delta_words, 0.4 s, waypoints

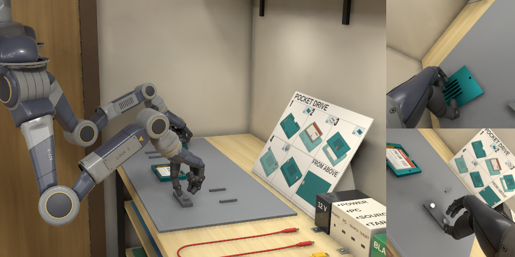R -19 523 1374, 0 100 0, 81 0 59, 24, tips 15 28 124, 24 66 125, 6 67 125, -10 40 66, -22 39 60. L -65 565 1974, -1 100 9, -99 0 -13, 29, tips 16 -16 107, 16 -77 107, 6 -44 74, -10 -40 66, -22 -39 60. Base. Camera 575, 0 25 97, 100 0 0

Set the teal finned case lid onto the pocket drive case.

R away 1 cw 1 open 1t500500500i500500500m500500500r500500500l501500500 L down 2 near 1 tipnear 1 close 6t500498499i501508500m500500500r501500500l500500500 B500500500
